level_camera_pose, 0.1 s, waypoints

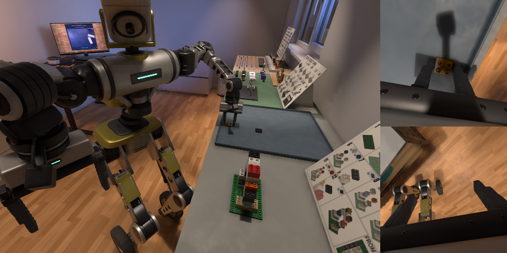R -211 295 226, 0 100 0, -70 0 -71, 110. L 209 502 871, 0 100 0, -97 0 24, 38. Base. Camera 520, 0 51 86, 100 -1 0
R447574307500600500430500429110 L552625468500600500403500524038 B500500500

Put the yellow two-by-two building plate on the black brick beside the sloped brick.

hold
